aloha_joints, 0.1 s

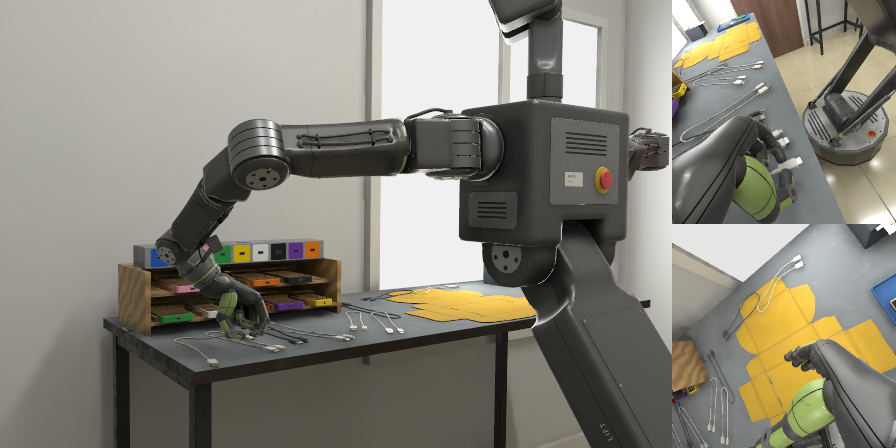R joints 118 79 -116 77 -51 76 -120, 470 -418 271, -4 91 -42, 55 -33 -77, 96, tips 15 -12 123, 21 106 124, 4 106 125, -13 107 122, -28 104 102. L joints 85 71 -120 71 -42 78 82, 336 440 27, -32 -1 -95, -6 100 1, 2, tips 18 -34 106, 18 -57 108, 6 -45 62, -10 -42 56, -22 -41 51. Torso joints 425. Base. Camera -733 999 303, 81 -58 -5, -58 -82 1
[1.489, 1.245, -2.086, 1.239, -0.728, 1.369, 1.433, 0.02, 0.018, -0.034, 0.106, 0.018, -0.057, 0.108, 0.006, -0.045, 0.062, -0.010, -0.042, 0.056, -0.022, -0.041, 0.051, 2.057, 1.373, -2.028, 1.336, -0.896, 1.330, -2.101, 1.00, 0.015, -0.012, 0.123, 0.021, 0.106, 0.124, 0.004, 0.106, 0.125, -0.013, 0.107, 0.122, -0.028, 0.104, 0.102, 0.425, 0.000, 0.000, 0.000]

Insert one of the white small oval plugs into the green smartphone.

[1.478, 1.208, -2.077, 1.175, -0.711, 1.395, 1.417, 0.00, 0.018, -0.041, 0.103, 0.019, -0.050, 0.104, 0.006, -0.045, 0.062, -0.010, -0.044, 0.056, -0.021, -0.041, 0.051, 2.056, 1.372, -2.028, 1.335, -0.895, 1.330, -2.101, 1.00, 0.015, -0.012, 0.123, 0.021, 0.106, 0.124, 0.004, 0.106, 0.125, -0.013, 0.107, 0.122, -0.028, 0.104, 0.102, 0.425, 0.000, 0.000, 0.000]
